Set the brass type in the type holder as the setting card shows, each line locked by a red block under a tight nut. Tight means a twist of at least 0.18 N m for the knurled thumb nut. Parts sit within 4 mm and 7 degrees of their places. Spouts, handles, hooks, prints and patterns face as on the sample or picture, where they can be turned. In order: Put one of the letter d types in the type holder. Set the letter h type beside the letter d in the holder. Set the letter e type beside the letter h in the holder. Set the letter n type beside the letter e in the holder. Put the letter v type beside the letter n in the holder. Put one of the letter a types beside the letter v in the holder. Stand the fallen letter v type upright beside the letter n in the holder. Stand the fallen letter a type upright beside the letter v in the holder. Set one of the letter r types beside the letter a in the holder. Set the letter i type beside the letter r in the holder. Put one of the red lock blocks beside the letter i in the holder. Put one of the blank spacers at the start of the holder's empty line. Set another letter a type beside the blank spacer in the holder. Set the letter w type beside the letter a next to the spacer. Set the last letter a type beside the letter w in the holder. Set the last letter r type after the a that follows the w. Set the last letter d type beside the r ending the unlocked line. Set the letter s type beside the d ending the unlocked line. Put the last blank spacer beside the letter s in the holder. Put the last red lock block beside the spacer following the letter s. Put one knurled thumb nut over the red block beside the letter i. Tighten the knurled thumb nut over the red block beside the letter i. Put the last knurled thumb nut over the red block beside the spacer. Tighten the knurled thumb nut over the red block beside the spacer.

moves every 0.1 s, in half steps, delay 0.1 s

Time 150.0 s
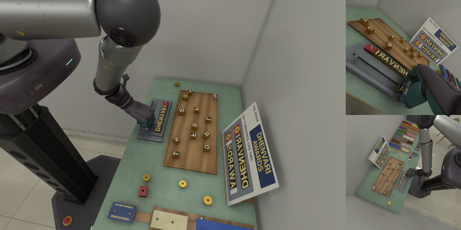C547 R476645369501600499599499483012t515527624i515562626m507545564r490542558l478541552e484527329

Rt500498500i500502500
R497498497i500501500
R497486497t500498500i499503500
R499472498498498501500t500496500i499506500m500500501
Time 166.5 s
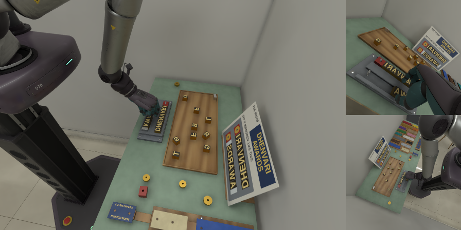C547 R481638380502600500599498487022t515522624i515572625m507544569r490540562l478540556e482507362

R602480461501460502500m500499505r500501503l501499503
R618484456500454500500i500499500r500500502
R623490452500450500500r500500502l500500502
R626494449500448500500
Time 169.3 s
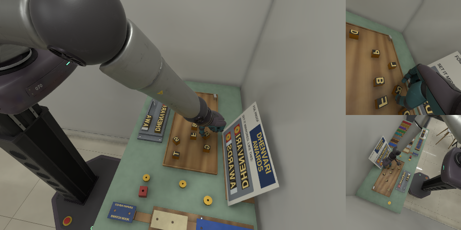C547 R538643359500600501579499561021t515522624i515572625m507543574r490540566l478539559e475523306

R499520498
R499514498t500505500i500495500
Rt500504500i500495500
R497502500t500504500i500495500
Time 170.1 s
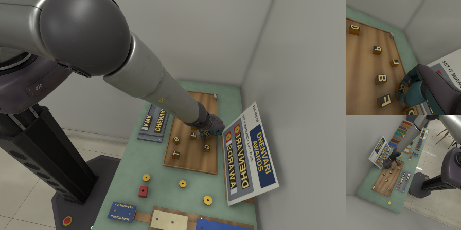C547 R538647359500600500579500561011t515528625i515565626m507543574r490540566l478539559e476525307

R499486498t501508498i501492498l501500497
R497470500m500500497r500500497
R494450502m500500497r500500497l500500498
R485438507500504500500m500500497l500500498
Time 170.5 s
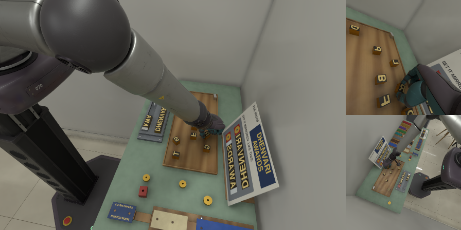C547 R538645359500600500579500561010t515529624i515564625m507543570r490540562l479539556e475522307

R461440519500514500500m500500497r500500497l500501498
R434452533500524500500e518388609
R404466547500536500500m500500497r500501498l501501498e522388657
R386474554500546500500
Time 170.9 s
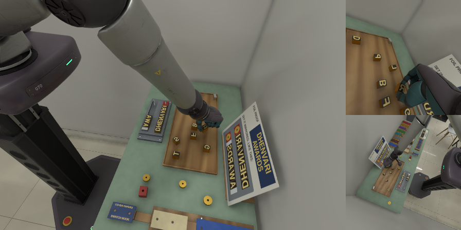C547 R533637362500600500583500556010t515529624i515564625m507543567r490540560l479540554e476510315

R375478555499552498500
R372482555497556500500m500501499r500501499l500501499
R369486555497556500500
R368492556498556501500
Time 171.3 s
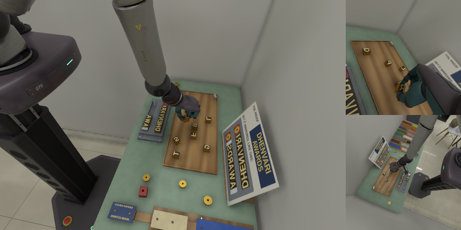C547 R512633372500600501596500528011t515529624i515564625m507544565r490541558l479541553e478494350

R366500557498554501500
R368506556498552501500
R379514551498546501500
R396518543498538501500e496540583
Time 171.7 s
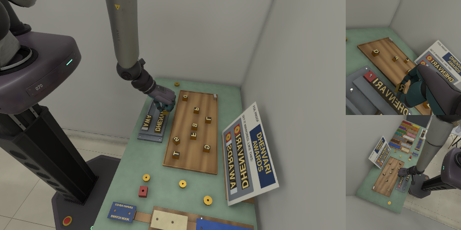C547 R491633382500600501600500498011t515529624i515564625m507544564r490542558l479542552e476496370

R427524528498526501500
R454526517498516501500
R479520506
hold
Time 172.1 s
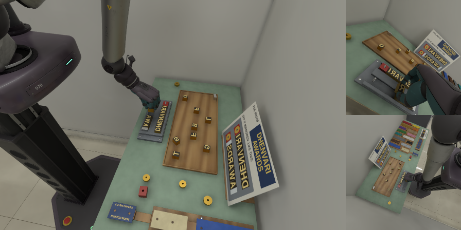C547 R479637387500600500599500483011t515529624i515564625m507544564r490542558l479542552e476502378

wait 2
R497498500
hold
R496502498500500497500
R496508495
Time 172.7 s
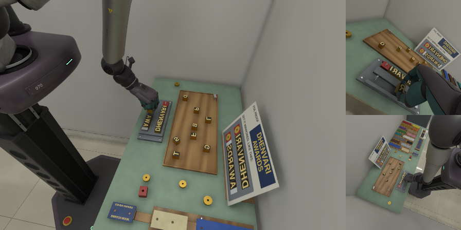C547 R479638387500600500598500482011t515529624i515564625m507544564r490542558l479542552e476503378

R495518494501498494500
R496526495
R496530495
R497528497
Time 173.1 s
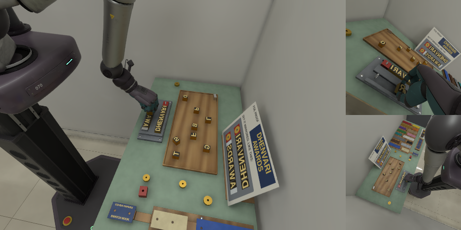C547 R479641386502600500599498483011t515529624i515564625m507544564r490542558l479542552e477506379

R497524497
R497516497
R497510497
R497504497
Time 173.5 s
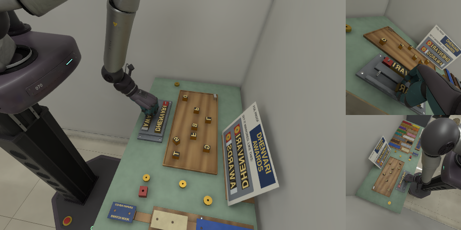C547 R479645386502600500599498483011t515529624i515564625m507544564r490542558l479542552e479512380

hold
hold
Rt500504499i501496499
R499498498t499500500i500499500
Rt500498500i500502500
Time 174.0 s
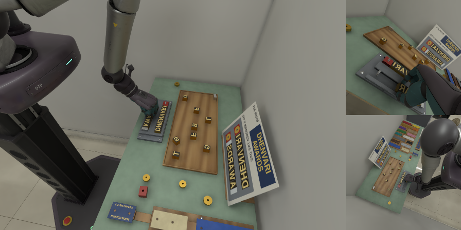C547 R479645386502600500599498483011t516529624i515565625m507544565r490542558l479542552e479512379

Rt500499500i500501500
R497486500t500497500i500503500
R497474500t500496500i500505500
R507458505t500495500i500505500m500499505r500499504l500498502
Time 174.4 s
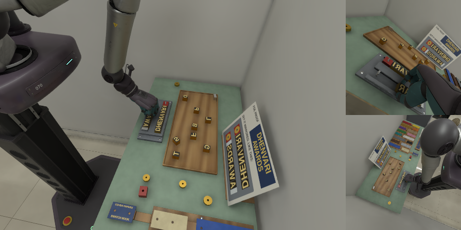C547 R479644386502600500599498483015t515526624i515567626m507544565r490542558l479542552e478510379

R517454512500502500500i500504500m499499507l500499503
R541458528m499499507
R563468546500504503500m499500505r500500502l501498503
R584478563500504503500m500500502r500500502l501498503
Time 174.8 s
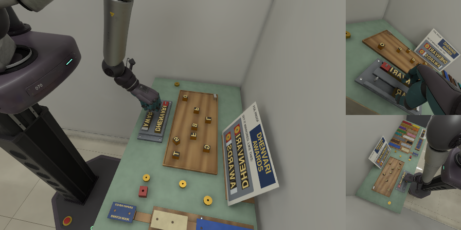C547 R482637388502600500598498482021t515522624i515572626m506543571r490541562l478540555e475502379

R599484574501504502500m500501502
R604488578501504502500r500500502l500500502
R607492581502504499500r500500502
R605500579502506499500m500500501
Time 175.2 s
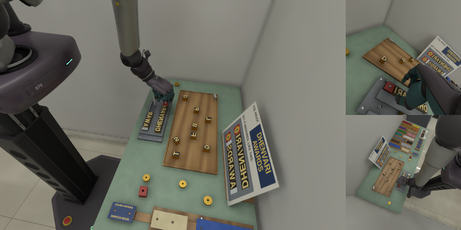C547 R498635400500600500598500480022t515522624i515572626m506544574r490541564l479538558e473499382

R601508577502506499500r500500502l500501501
R588518568
R569526557
R546530538500502500500
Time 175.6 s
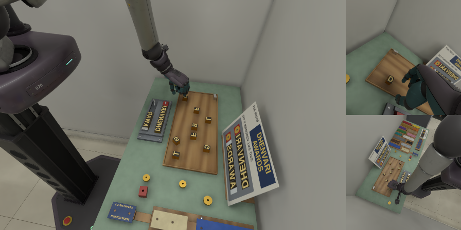C547 R515637413500600500597500477021t515522624i515572626m506543574r490541566l479539559e473505387

R525530521
R509522508
hold
hold
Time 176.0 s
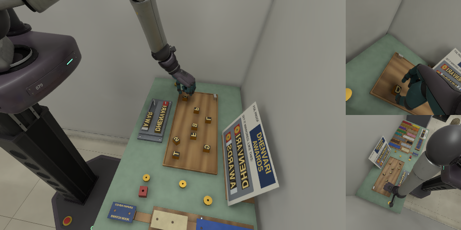C547 R520642417500600500597500476021t515522624i515572626m506543574r490541566l479539559e474510388

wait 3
R497498497
hold
hold
R497506497
R497514497
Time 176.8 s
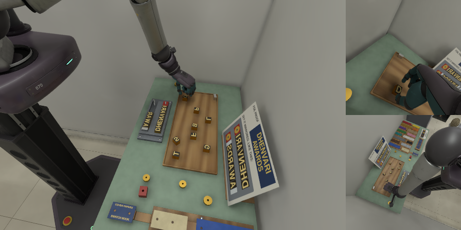C547 R520642417500600500597500476021t515522624i515572626m506543574r490541566l479539559e474510388

R497520497
R499522498t500505500i500494500
R499518498
R499514498i500494500
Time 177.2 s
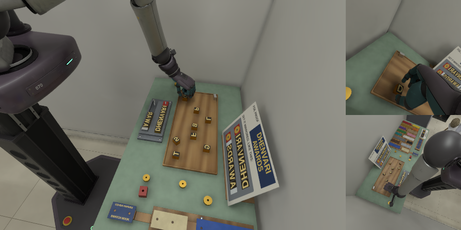C547 R520645416500600500597500476018t515524624i515570626m506543574r490541566l479539559e475513389

Rt500504500i500494500
Rt500504500i500494500
Ri500493500
Rt500502499i500496498r500500499
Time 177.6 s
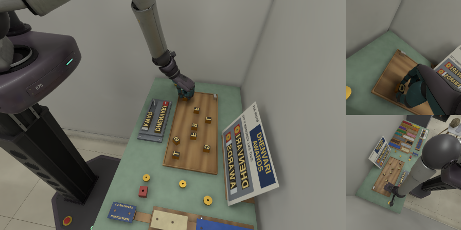C547 R520647416500600500597500476012t515527625i515564626m506544574r490541566l479539559e475514389

Rt500507498i501492497m500500497r500500497l500500498
hold
R497486500t500509498m500500497r500500497l501500497
R496470498m500500497r500500497
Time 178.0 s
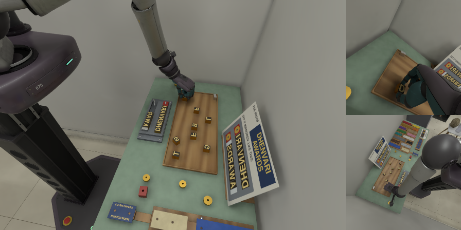C547 R520647416500600500597500476011t515527624i515563625m506544572r490541564l479539558e475514389

R496450498500496500500m500500497l501501498
R493440495500490500500i501493498m500500497r500500497l500500498
R489442493500472500500
R481452487500454500500m500500497r500500497l500500498
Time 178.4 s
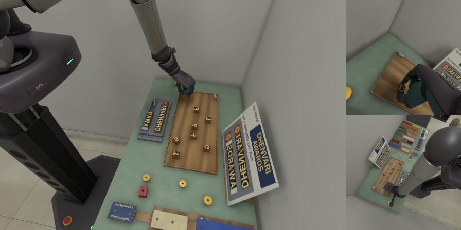C547 R519640416500600500598500479011t515527624i515563625m506544569r491541561l479540555e474506387

R474464480500432500500e507454442
R464472475500418500500e521466411
R457478473500408500500t501508498m500501498r499501499l500501499e532476381
R455480472500404500500
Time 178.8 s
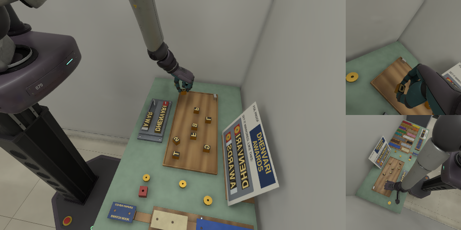C547 R516634413501600500599499517011t515527624i515563625m506544566r491540559l479540553e476499375

R452482472500402500500
R452484472503402500500
R452486472503402500500
R455488470503402500500
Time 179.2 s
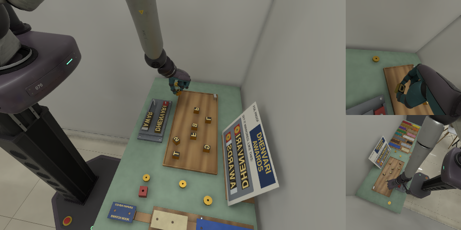C547 R508631409500600500575500566012t515528624i515563625m506545565r490541558l478541553e480500351

R455492470502402499500
R458494470502402499500
R458496470502402499500
R460496470502404499500e479608363
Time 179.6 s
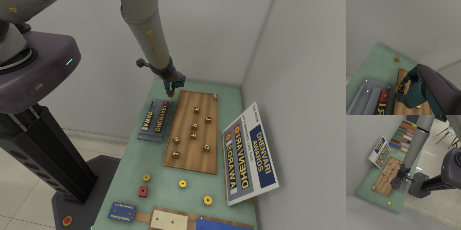C547 R500631405500600500529500596012t515528624i515563625m506545565r490541558l478541553e480511323

R459496469502404499500
R459498472502402499500
R456500471501402502500
R456502471501402502500
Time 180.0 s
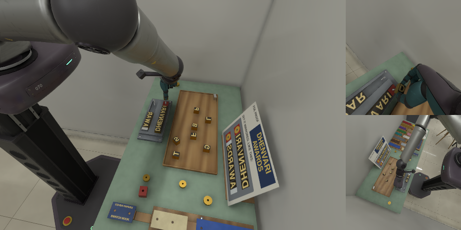C547 R494630400501600500475500597012t515528624i515563625m506545565r490541558l478541553e477525310

R456504471501404502500
R455506472500404500500
R455510472500404500500
R456512474500406500500
